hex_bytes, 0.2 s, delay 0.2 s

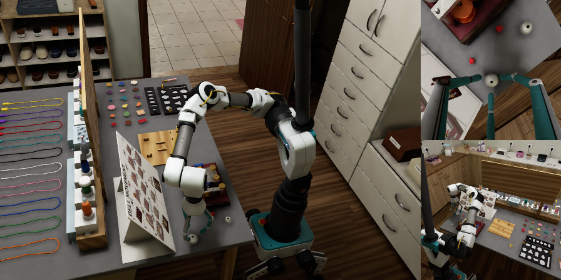R 2 1182 797, 1 100 1, 57 0 -82, 51, tips 0 -32 200, 28 16 199, -28 16 199. Base. Camera 1228, 4 67 74, 100 -6 0

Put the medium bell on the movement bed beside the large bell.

800800800800800800B56800800800800800800800800800800800800
